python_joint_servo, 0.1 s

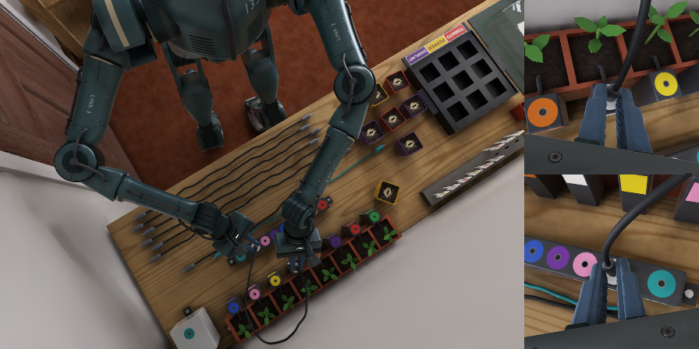R joints 83 37 -100 86 72 -38 20, 612 -112 58, 51 39 -77, 61 -79 1, 11. L joints 93 1 -113 52 75 -43 53, 697 -19 100, 63 -16 -76, -22 -98 2, 11. Torso joints 372. Base. Camera 563 -92 1040, -13 7 -99, 34 94 2
right.servo_j([1.446, 0.653, -1.737, 1.507, 1.250, -0.656, 0.352])
right.gripper.move(0.011)
left.servo_j([1.619, 0.018, -1.975, 0.906, 1.312, -0.753, 0.929])
left.gripper.move(0.011)
torso.move(0.372)
base.move(0.000, 0.000, 0.000)

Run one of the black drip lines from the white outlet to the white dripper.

right.servo_j([1.423, 0.622, -1.745, 1.451, 1.288, -0.661, 0.311])
right.gripper.move(0.000)
left.servo_j([1.571, -0.015, -1.960, 0.818, 1.363, -0.768, 0.840])
left.gripper.move(0.000)
torso.move(0.371)
